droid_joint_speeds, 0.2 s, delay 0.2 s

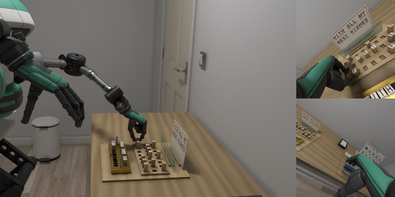R joints -35 70 87 117 90 -98 7, 338 -480 339, 0 0 -100, 100 0 0, 96, tips 15 -12 123, 21 106 124, 4 106 125, -13 107 122, -28 104 102. L joints 91 38 -101 96 46 -62 77, 585 113 48, 0 -1 -100, -100 -7 0, 2, tips 15 -34 124, 16 -58 125, 7 -44 72, -10 -41 63, -21 -39 58. Torso joints 240. Base. Camera 470 -1180 579, 11 96 -26, 99 -11 4

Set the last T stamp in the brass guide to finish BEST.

[0.00, 0.00, 0.00, 0.00, 0.00, 0.00, 0.00, 0.00, 0.000, 0.000, 0.000, 0.000, 0.000, 0.000, 0.000, 0.000, 0.000, 0.000, 0.000, 0.000, 0.000, 0.000, 0.000, 0.11, 0.04, 0.10, 0.19, 0.11, -0.21, -0.01, 1.00, 0.000, 0.000, 0.000, 0.000, 0.000, 0.000, 0.000, 0.000, -0.005, 0.000, 0.000, -0.007, 0.000, -0.003, -0.006, 0.000, 0.000, 0.000, 0.00]
